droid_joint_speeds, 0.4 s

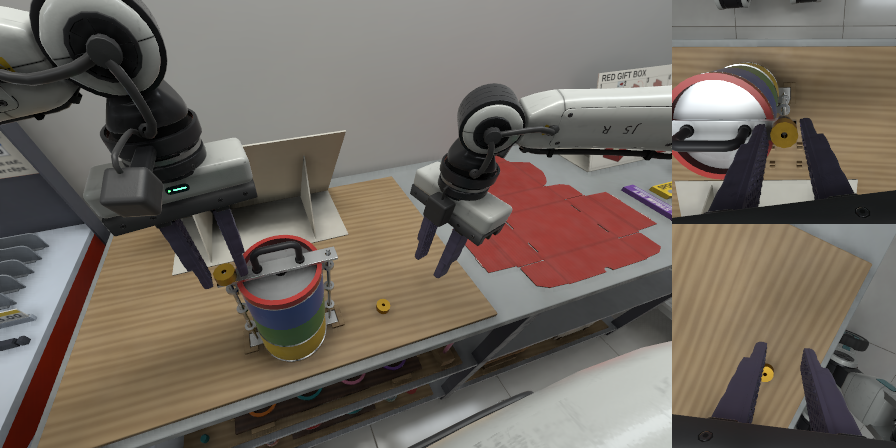R joints 116 68 -117 125 -84 83 -47, 365 -296 140, 0 0 -100, -98 -19 0, 36. L joints 103 20 -85 101 -77 97 -93, 397 33 234, 0 0 -100, -8 100 0, 34. Torso joints 361. Base. Head -21 45. Camera 146 -29 533, 66 -25 -71, -36 -93 0

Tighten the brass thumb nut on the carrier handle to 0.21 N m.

[0.00, 0.00, 0.00, 0.00, 0.00, 0.00, 0.00, 0.72, 0.14, 0.01, -0.16, -0.01, 0.11, -0.14, 2.03, 0.73, 0.000, 0.000, 0.000, 0.000, 0.00, 0.00]
